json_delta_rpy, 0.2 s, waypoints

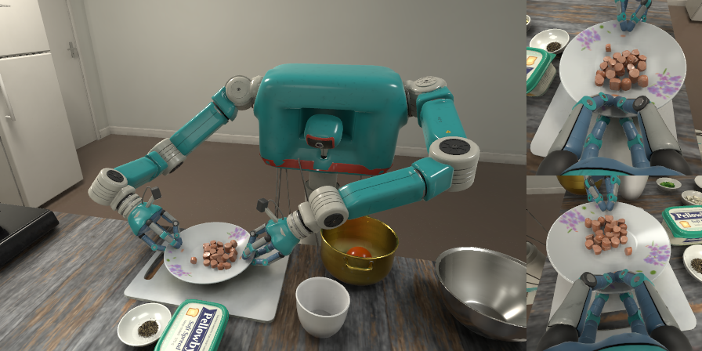R 504 -319 59, 11 81 -58, 66 -49 -56, 1, tips 0 -6 122, 7 0 123, 0 9 123, -9 0 122. L 505 -137 58, 13 -78 -62, -63 -54 55, 1, tips 0 7 122, 10 0 123, 0 -7 123, -8 0 123. Camera 1101 29 551, -88 -20 -43, -22 98 0

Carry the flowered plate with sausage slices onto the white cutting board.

{"right": {"position": {"x": -0.1, "y": -1.3, "z": -0.7}, "rotation": {"roll": -0.3, "pitch": -0.1, "yaw": 0.0}, "grip": 0.00, "thumb": {"thumb_x": 0.0, "thumb_y": 20.5, "thumb_z": -15.4}, "index": {"index_x": -32.9, "index_y": 0.0, "index_z": -29.9}, "middle": {"middle_x": 1.0, "middle_y": -32.0, "middle_z": -28.0}, "ring": {"ring_x": 31.0, "ring_y": 1.0, "ring_z": -25.0}}, "left": {"position": {"x": 0.0, "y": 0.3, "z": -0.1}, "rotation": {"roll": 0.5, "pitch": 0.0, "yaw": 0.1}, "grip": 0.00, "thumb": {"thumb_x": 1.0, "thumb_y": -20.0, "thumb_z": -14.0}, "index": {"index_x": -34.0, "index_y": -1.0, "index_z": -30.0}, "middle": {"middle_x": 1.0, "middle_y": 34.0, "middle_z": -32.0}, "ring": {"ring_x": 31.8, "ring_y": -1.0, "ring_z": -27.9}}}
